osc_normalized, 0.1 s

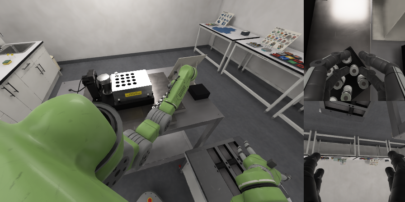R 500 -169 1177, 79 -22 -57, 28 96 0, 126, tips 18 -74 147, 18 74 147, -18 74 147, -18 -74 147. L 694 381 1115, 27 42 -87, 85 -53 0, 14, tips 18 15 146, 18 -15 146, -18 -16 146, -18 16 147. Base. Head 42 46. Camera 94 55 1684, 51 46 -72, 67 -74 0

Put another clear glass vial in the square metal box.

[0.000, 0.000, 0.000, 0.000, 0.000, 0.000, -1.00, 0.000, 0.000, 0.000, 0.000, 0.000, 0.000, 0.000, 0.000, 0.000, 0.000, 0.000, 0.000, 0.002, 0.000, 0.006, 0.000, 0.000, 0.000, 0.86, 0.000, -0.007, 0.000, 0.000, 0.008, -0.001, 0.000, 0.006, 0.000, 0.000, 0.000, 0.000, 0.000, 0.000, 0.000, 0.000, 0.000]
